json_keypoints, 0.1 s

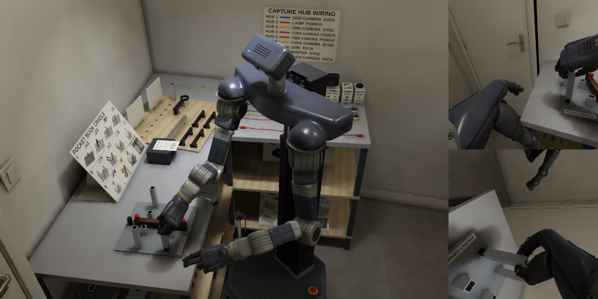R 542 -18 132, 47 -49 -74, 70 71 -3, 15, tips 15 31 124, 23 61 125, 7 61 125, -10 43 56, -22 42 51. L 501 175 118, 15 -58 -80, -95 15 -28, 96, tips 15 12 123, 23 -106 124, 6 -106 125, -10 -40 66, -21 -39 60. Base. Camera 925 1011 1260, -44 -67 -60, -82 57 -5
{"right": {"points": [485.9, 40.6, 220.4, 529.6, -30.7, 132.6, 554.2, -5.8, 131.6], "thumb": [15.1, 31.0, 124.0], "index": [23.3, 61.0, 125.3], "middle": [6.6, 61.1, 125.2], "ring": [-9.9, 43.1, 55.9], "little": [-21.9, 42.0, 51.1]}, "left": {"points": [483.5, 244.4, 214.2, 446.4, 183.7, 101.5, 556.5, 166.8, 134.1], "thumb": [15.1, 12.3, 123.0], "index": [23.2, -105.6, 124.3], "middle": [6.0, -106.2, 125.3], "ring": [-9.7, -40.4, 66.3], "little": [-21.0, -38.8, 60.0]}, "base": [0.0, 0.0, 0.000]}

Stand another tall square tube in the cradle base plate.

{"right": {"points": [486.4, 41.0, 216.6, 535.1, -25.4, 128.8, 549.3, -11.2, 128.1], "thumb": [16.7, 47.2, 119.1], "index": [21.7, 51.4, 121.9], "middle": [5.8, 54.1, 122.6], "ring": [-10.0, 43.3, 55.6], "little": [-21.6, 42.0, 51.2]}, "left": {"points": [483.5, 244.2, 214.3, 446.4, 183.7, 101.5, 556.4, 166.7, 134.0], "thumb": [15.0, 12.0, 123.1], "index": [22.6, -105.7, 124.2], "middle": [5.5, -106.2, 125.3], "ring": [-9.8, -40.6, 66.2], "little": [-21.4, -39.0, 60.6]}, "base": [0.1, 0.0, 0.000]}
